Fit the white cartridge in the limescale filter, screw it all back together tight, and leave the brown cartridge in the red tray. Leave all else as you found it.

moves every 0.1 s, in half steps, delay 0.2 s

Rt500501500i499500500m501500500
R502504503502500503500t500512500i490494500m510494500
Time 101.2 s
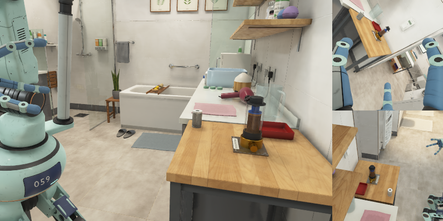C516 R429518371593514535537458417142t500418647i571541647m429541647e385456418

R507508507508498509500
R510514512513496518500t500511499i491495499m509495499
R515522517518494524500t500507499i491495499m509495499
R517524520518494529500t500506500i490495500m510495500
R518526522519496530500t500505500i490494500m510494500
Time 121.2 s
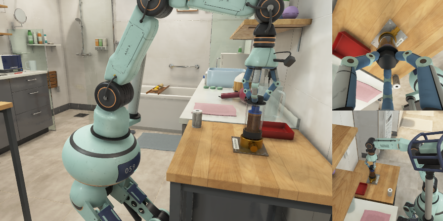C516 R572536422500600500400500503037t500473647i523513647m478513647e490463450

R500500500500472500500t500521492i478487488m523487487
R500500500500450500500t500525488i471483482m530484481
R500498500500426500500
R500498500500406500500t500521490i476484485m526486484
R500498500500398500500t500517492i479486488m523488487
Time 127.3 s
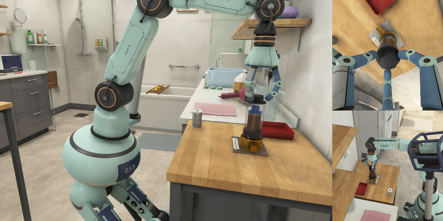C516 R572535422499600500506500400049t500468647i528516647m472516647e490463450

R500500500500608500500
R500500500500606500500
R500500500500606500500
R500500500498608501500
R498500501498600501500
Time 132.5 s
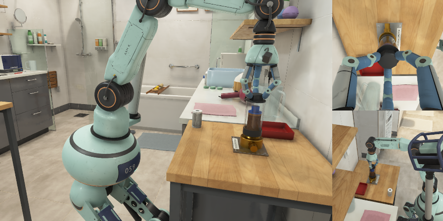C516 R572533422501600500428501570032t500476646i523512646m481512646e489462450

R500478500500498500500
R500454500
R500428500501496502500
R500408500501494502500
R500400504500494500500
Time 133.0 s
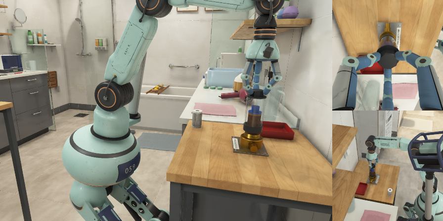C516 R572529422501600500428501569032t500476646i523512646m481512646e489462450

R498404515500494500500
R494438546501492502500
R489476580501490502500
R485504599500490500500i471484482m527485482
R483520598500492500500
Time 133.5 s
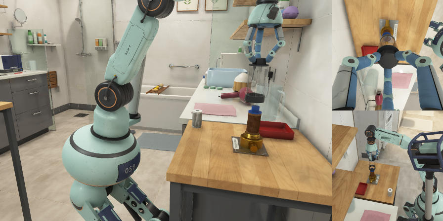C516 R572505427500600500423500564032t500476646i523512646m481512646e490462451

R485542589501492502500
R488562576501490502500
R494580546502492499500
R497594518502494499500
R498604504
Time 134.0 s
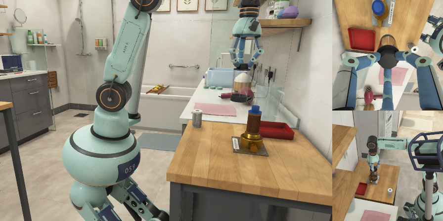C516 R568514452499600499418500557032t500476646i523512646m481511646e481457458

R500598500500496500500
R500580500
R500560500502496499500
R500540500
R499524498500500500500
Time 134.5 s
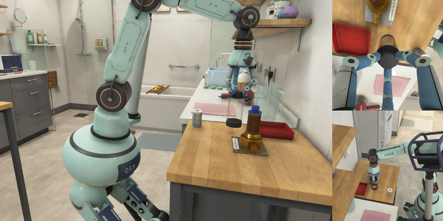C516 R567539454499600500415500553032t500476646i523512646m481511646e482458458

R499510498i470485482m527485483
hold
hold
Rt500517493i477488488m521488488
R500504500t500506498i492495497m508496497
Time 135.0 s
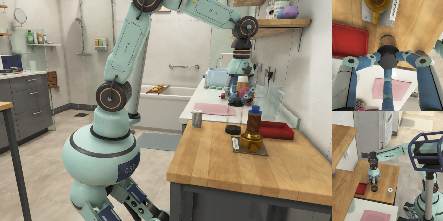C516 R567545454500600500415500552032t500476646i522513646m481511646e483458458

R500502500t500499500i501500500m499500500
R499498498t500497500i503501500m498501500
R499480498500502500500t500495500i504502500m496502500
R501458494500504500500t500493500i505503500m493504500
R503442475500508500500t500495500i503502500
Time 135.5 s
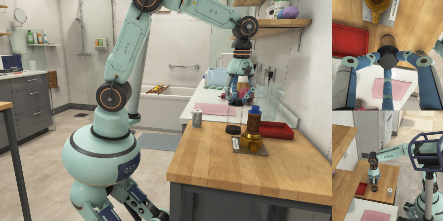C516 R567545454500600500415500552036t500474646i524514646m478512646e483458458

R507438451500514500500
R512458424498518501500
R514486406498518501500
R515502403500518500500
R515504411500518500500
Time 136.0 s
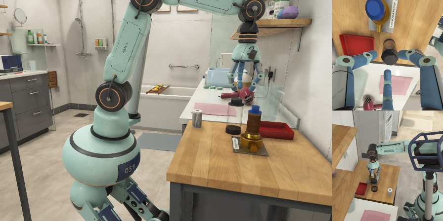C516 R569532444500600500421500561049t500468646i528516646m472516647e483458456

R511502432497512499500
R506502454497508499500
R502502477
hold
hold
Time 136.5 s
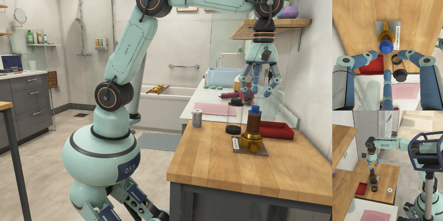C516 R572532423500600500430500571049t500468646i528516646m472516647e489462450

hold
R500510500t500504500i496498500m504498500
R500520500
R500526500m504498500
R501528502t500505499i493496498m507496498
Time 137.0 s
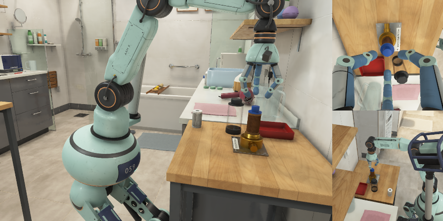C516 R572533422500600500430500571048t500469646i528516646m472516647e489462450

R501526502t500499500i499500500m501500500
R500526500t500507498i490494497m510494497
R500524500t500499501i502501501m498501501
R500520500
R500514500
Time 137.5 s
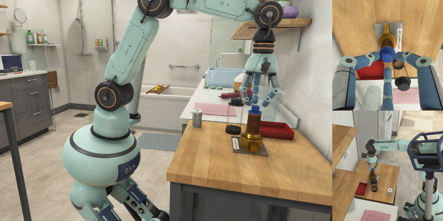C516 R572541422500600500430500571034t500473646i521512646m479512646e490463450

hold
hold
hold
Rt500505500i496498500m504498500
hold
Rt500505500i496498500m504498500
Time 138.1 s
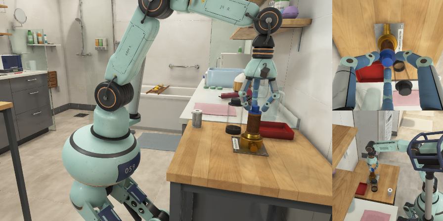C516 R573544422500600500430500571038t500473647i523513646m477514647e491463450

Rt500505500i496498500m504497500
Rt500505500i496498500m504497500
Rt500505500i496497500m504497500
Rt500505500i496497500m505498500
Rt500500499i496497500m505498500
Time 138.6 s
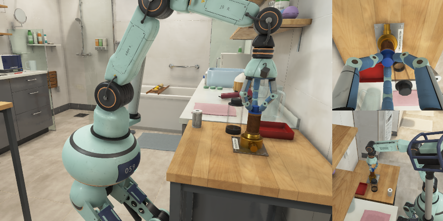C516 R573543422500600500430500571023t500481647i517510647m483510647e491463450

Rt500505498i495497498m505497498
Rt500513493i485492491m514492491
Rt500521489i477487484m523487484
Rt500522488i475485482m525486482
R500492500
R498482501502502499500m524487484
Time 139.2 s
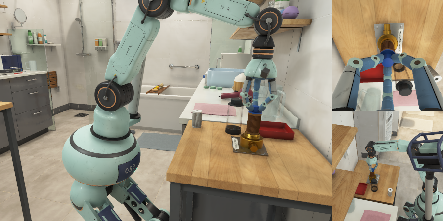C516 R573544422500600500430500571017t500484646i514509646m486508646e491463450

R498472501
R500468500
R496458500
R489446497500502500500
R465462494500506500500
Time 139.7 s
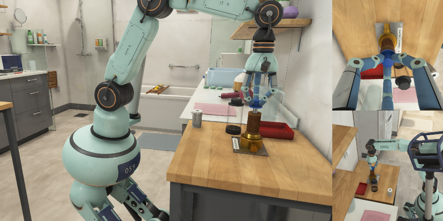C516 R573538422500600500430500572016t500484646i514509646m486507646e490463450

R432496489500508500500
R408518485500508500500
R401522485500508500500
R411534485501510502500
R423554487499508503500
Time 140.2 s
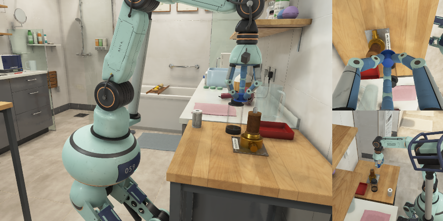C516 R556534419501600500435501576016t500484646i514509646m486507646e478457453

R447574491498506501500
R473590495500506500500
R493598500
R500598500499504503500
R500586500
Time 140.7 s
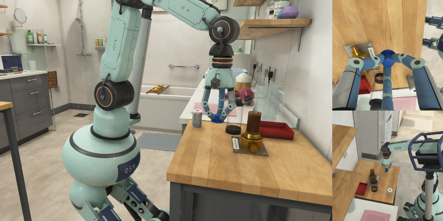C516 R542553416501600501440500580016t500484646i514509646m486507646e470454455

R500566500499502498500
R500546500
R500528500
R500516500
Rt500519490i475484482m525488484
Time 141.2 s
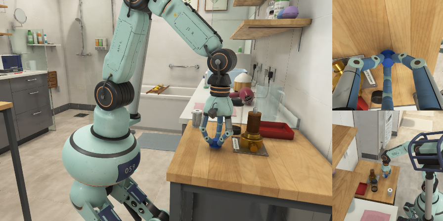C516 R542572416500600500442500581016t500484646i514509646m486507646e478458451

hold
hold
Rt500510495i486492492m513494493
R500498500t500501500i499500500m500499500
R500496500t500498500i501501500m498501500
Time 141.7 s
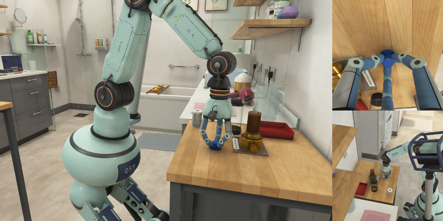C516 R542573416501600500442500581016t500484646i515508646m486507646e479458450

R500492500t500496500i503502500m497501500
R500476500t500490500i509505500m491505500
R500454500t500481500i516509500m484510500
R500426500501498502500t500486500i512507500m487508500
R500406500501496502500i507504500
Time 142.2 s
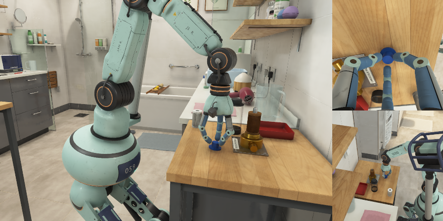C516 R542569416501600500442500581031t500476646i521512647m480511646e478457451

R503394501498496501500t500499500m498501500
R510394501498496501500
R534406505501494502500
R563422510501492502500
R588452513501490502500
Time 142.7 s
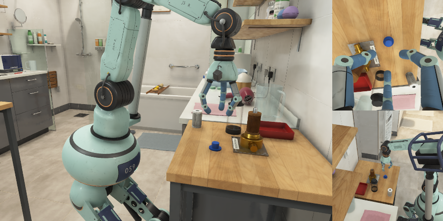C516 R543542417500600499439501579054t500465646i530518647m470517646e469454456

R602484516500490500500
R603514518500492500500
R591538516502492499500
R557564509502494499500
R523580502499496498500
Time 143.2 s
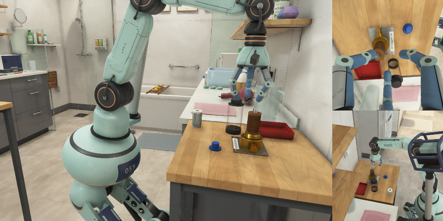C516 R567536421499600500432500574054t500465646i530518647m470517646e484460451

R503566501
R498542501501498497500
R500520500
R500506500500500500500
hold
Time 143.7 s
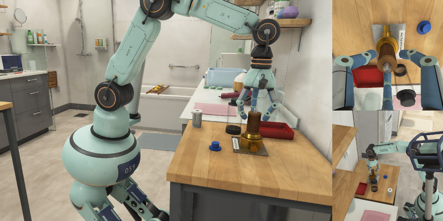C516 R572552422500600500430500572054t500465646i530518647m470517646e492464449

hold
Rt500505500i496497500m504498500
hold
Rt500505500i496497500
Rt500505500i496498500m504498500
Rt500505500i496498500
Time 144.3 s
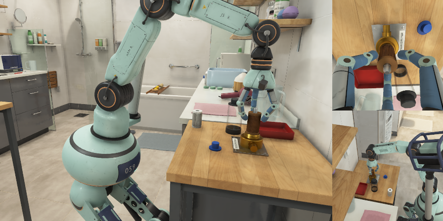C516 R572552422500600500430500572046t500469646i527515647m473515646e492464449

Rt500505500i496498500m503498500
Rt500499500i496498500m503498500
Rt500499500i496497500m504498501
Rt500508497i491495496m508495497
Rt500526488i472484482m528484483
Rt500538477i459477464m541477465
Rt500538476i458475462m542476463
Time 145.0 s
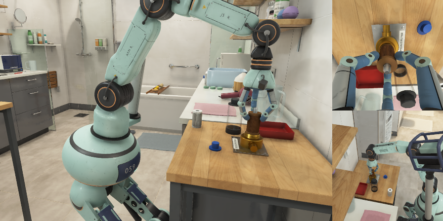C516 R572552422500600500430500572036t500473647i522512647m477513647e492464449

R500490500t500540473i456474458m544474458
R500474500t500539474m544475459
R500460500
R498454501
R498446501
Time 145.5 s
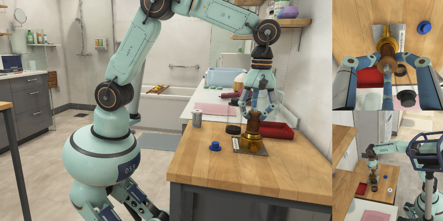C516 R573550422500600500430500572032t500476645i520512645m479513645e492464449

R500446500
R500450500
R500454500
R498454501
R498454501
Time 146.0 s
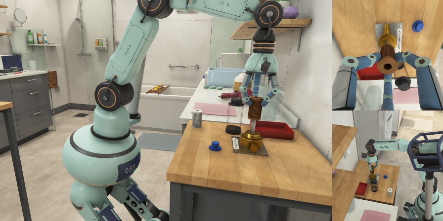C516 R572538422500600500430500572032t500476645i520512645m479513645e490463450

R502446503500498500500
R506436506500494500500
R524452523500492500500
R552492550500488500500
R572516570501486502500
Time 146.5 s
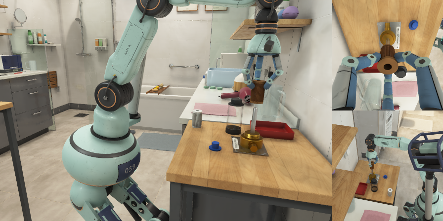C516 R573524422500600500429500570032t500477645i520512645m479513645e489462450

R578520576501484502500
R577520574500484500500
R575522571501486497500
R568536566502486499500
R554558551502486499500
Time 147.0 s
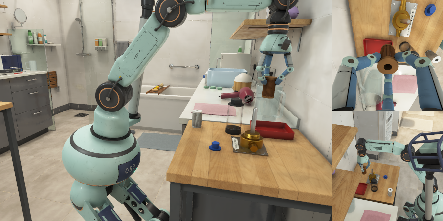C516 R591526440499600499420500560032t500477645i520512645m479513645e505471454

R532566532502490499500
R512554511
R502534503499498498500
R500514500t500536476i457476461m542474462
Rt500533480i460478467m539476468
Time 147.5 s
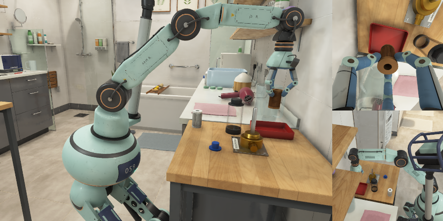C516 R603540452499600500415499552032t500477645i520512645m479513645e515480458

Rt500528485i465481475m533479475
Rm534479475
R500510500
R500530500
R499552498503500501500
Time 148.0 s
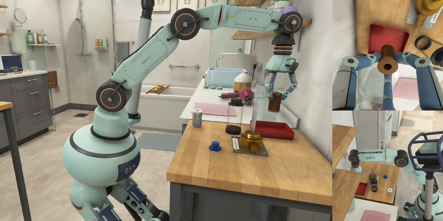C516 R603542452500600500414500552032t500476645i520513645m479513646e515480458

R499570498
R499572498
R500558500t500532481i461478469m538477469
R500540500t500535478i458476464m541476464
R500528500
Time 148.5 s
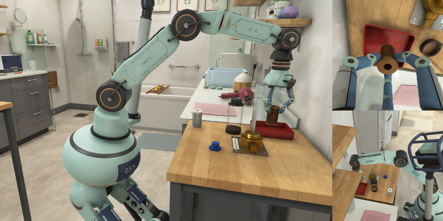C516 R602556452500600501414499551032t500476645i520513645m479513646e516481457

R500516500t500530483i463479472m536479472
R500506500t500528485i465481475m534479475
hold
hold
R500498500t500522489i472485483m527484483
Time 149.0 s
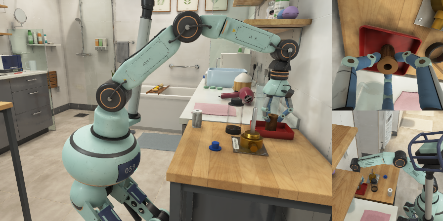C516 R603563452500600501414500551032t500476645i520513645m479513645e517482457

Rt500508497i490494496m510494496
R500496500t500499500i501500500m499500500
R500492500t500497500i502501500m498501500
R500476500t500495500i503502500m496502500
R500454500500498500500t500491500i508505500m492504500
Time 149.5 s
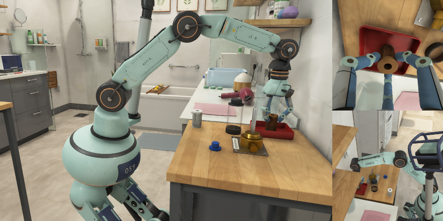C516 R602563452500600501414500551036t500474646i522513646m477514646e517482457

R496428500i508504500
R488410503497496499500
R466410510m498500500
R441422516500496500500t500499500
R416448520501496502500t500500501
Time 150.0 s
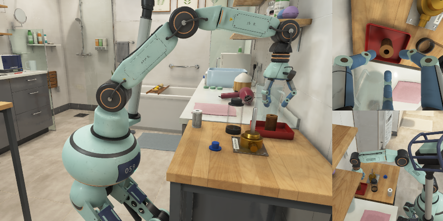C516 R600545452501600500413501550054t500465646i530518646m469518646e514478457

R402476524501496502500
R396492525
R397498524498498501500
R396500525499496503500
R396502525501496502500
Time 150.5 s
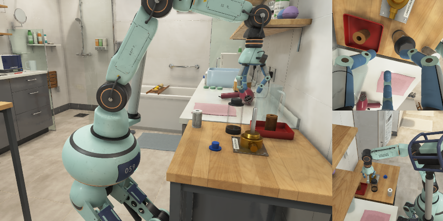C516 R576536458501600500412501547055t500465647i531518646m469518646e491462459

R397502524
R398502526501498502500
R398512526501496502500
R403526523499496503500
R426550518
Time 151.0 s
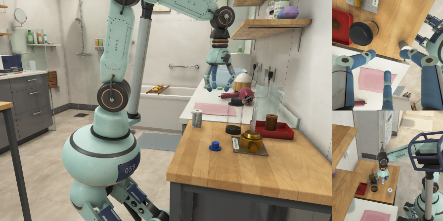C516 R547536465501600500410501544055t500465647i531518646m469518646e464453458

R451570512501498502500
R475566506501496502500
R492546503
R500524500
R500508500
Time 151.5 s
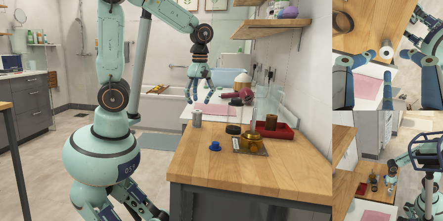C516 R533551469500600500409500542055t500465647i531518646m469518646e453452457

hold
hold
R506514501
R507528503
R504538502502500499500
R501542502
